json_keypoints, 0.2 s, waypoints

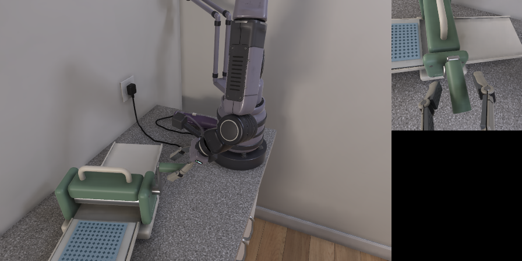R 307 213 199, 50 -50 -71, -40 -86 33, 44. Camera 446 690 617, -32 -78 -54, -93 37 0
{"arm": {"points": [247.2, 273.7, 283.8, 319.5, 240.7, 188.4, 293.7, 186.0, 209.2]}}

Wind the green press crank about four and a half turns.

{"arm": {"points": [247.2, 273.7, 283.8, 314.5, 230.0, 192.4, 298.8, 196.7, 205.1]}}
